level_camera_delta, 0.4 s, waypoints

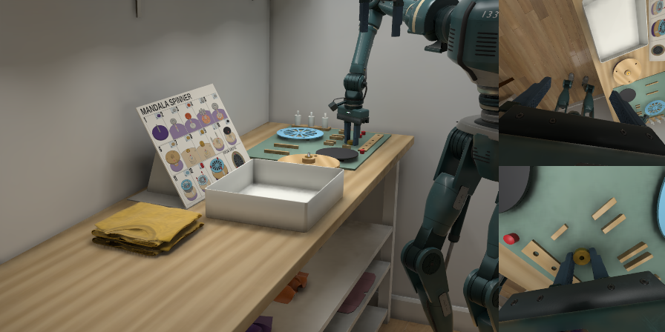R 361 645 2551, -1 100 1, -64 -2 77, 29. L 326 190 1892, 0 100 0, -52 0 86, 110. Base. Camera 668, 0 28 96, 100 0 0

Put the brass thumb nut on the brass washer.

R479455460500487500471 L500500500 B500500500
